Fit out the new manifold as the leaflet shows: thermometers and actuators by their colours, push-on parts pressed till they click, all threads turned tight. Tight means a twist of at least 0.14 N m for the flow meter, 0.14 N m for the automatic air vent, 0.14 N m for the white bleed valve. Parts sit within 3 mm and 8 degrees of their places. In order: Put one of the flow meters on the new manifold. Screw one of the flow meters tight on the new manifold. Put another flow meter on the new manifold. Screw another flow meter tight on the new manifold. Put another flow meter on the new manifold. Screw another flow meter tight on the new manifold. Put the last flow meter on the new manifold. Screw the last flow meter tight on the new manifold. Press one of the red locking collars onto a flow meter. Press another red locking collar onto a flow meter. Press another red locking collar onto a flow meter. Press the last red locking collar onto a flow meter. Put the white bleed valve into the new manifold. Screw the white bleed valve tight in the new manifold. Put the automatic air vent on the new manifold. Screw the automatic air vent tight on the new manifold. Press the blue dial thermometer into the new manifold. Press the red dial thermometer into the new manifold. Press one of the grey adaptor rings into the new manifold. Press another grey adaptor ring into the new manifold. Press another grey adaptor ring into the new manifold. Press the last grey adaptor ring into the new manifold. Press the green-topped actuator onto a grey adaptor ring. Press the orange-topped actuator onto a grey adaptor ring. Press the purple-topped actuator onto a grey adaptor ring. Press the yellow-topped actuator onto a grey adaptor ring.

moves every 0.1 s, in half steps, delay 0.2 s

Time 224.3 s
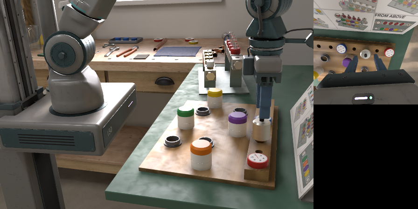C521 R556574417500600500483500401049e498468463

hold
R497512501
R497528501
R500550500
R500562500e530526495
R500556500e527522496
R500538500e519516497
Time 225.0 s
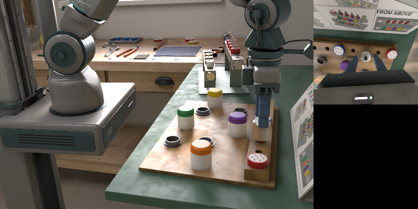C521 R556583417500600500483500401049e502471462

hold
R500504500
R500500500
hold
hold
hold
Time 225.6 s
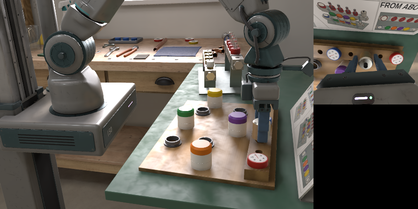C521 R556588417500600500483500401049e504473462

R500498500500498500460
R500498500500498500460
R500500500500500500463
hold
R500490500
R500476500
R501460513501492498500
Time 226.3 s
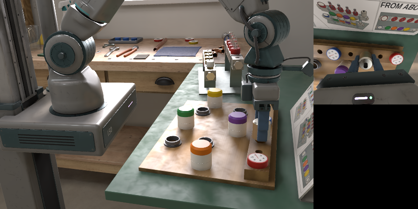C521 R556588417500600500484500401037e504473462

R504450538500478500500
R506446571500460500500
R510448605500442500500
R511452625498428499500
R512458632498424499500
